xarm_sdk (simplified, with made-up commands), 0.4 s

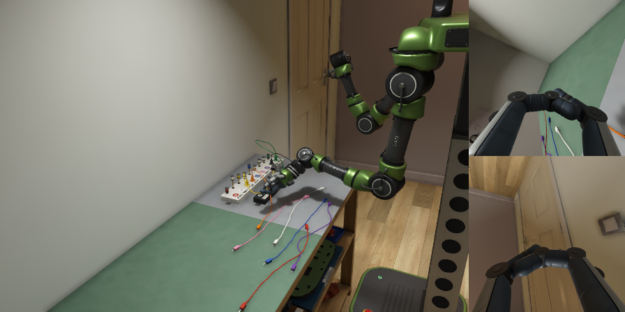R 539 -507 1213, 57 -63 -53, 78 62 9, 0, tips 0 -17 145, 12 -21 97, -12 20 147. L 561 339 930, 37 93 -1, 31 -13 -94, 0, tips 0 18 146, 12 21 97, -12 -20 146. Base. Camera -52 1500 1624, 50 -78 -39, -85 -52 -7
right.set_servo_cartesian([538.6, -507.4, 1213.0, 170.1, 57.2, 120.3])
right.set_gripper_position(0)
right.move_thumb(0.0, -17.5, 145.2)
right.move_index(11.5, -21.3, 97.0)
right.move_middle(-11.5, 19.7, 146.6)
left.set_servo_cartesian([560.6, 339.0, 930.1, -90.5, -19.6, -21.5])
left.set_gripper_position(0)
left.move_thumb(0.0, 17.6, 145.8)
left.move_index(11.5, 21.2, 97.4)
left.move_middle(-11.5, -19.8, 146.1)
base.move(0.0, 0.0, 0.0)

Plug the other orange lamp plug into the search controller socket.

right.set_servo_cartesian([538.5, -507.6, 1212.9, 170.1, 57.2, 120.3])
right.move_thumb(0.0, -17.4, 144.9)
right.move_index(11.5, -21.2, 97.0)
right.move_middle(-11.5, 19.4, 146.1)
left.set_servo_cartesian([547.8, 362.9, 895.5, -99.0, -35.6, -6.2])
left.move_index(11.5, 21.4, 97.8)
left.move_middle(-11.5, -20.1, 145.5)
